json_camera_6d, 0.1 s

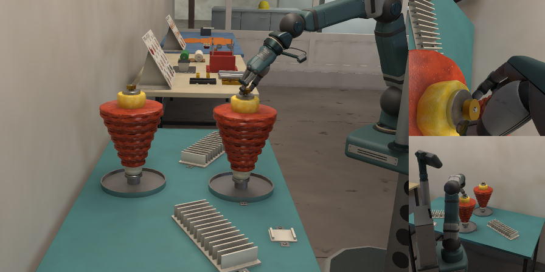R 131 -145 1490, -38 75 54, -60 24 -76, 22, tips 15 21 124, 16 73 125, 6 43 74. Base. Camera 665, 2 -95 -31
{"arm": {"position": [0.131, -0.145, 1.490], "rotation": [0.702, 0.612, -0.363, -0.603, 0.239, -0.761], "gripper": 0.022, "thumb": [0.015, 0.021, 0.124], "index": [0.016, 0.073, 0.125], "middle": [0.006, 0.043, 0.074]}, "base": [0.000, 0.000, 0.000]}

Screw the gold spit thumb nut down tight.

{"arm": {"position": [0.131, -0.144, 1.491], "rotation": [0.701, 0.612, -0.368, -0.606, 0.239, -0.758], "gripper": 0.022, "thumb": [0.015, 0.023, 0.124], "index": [0.015, 0.071, 0.125], "middle": [0.006, 0.044, 0.074]}, "base": [0.000, 0.000, 0.000]}
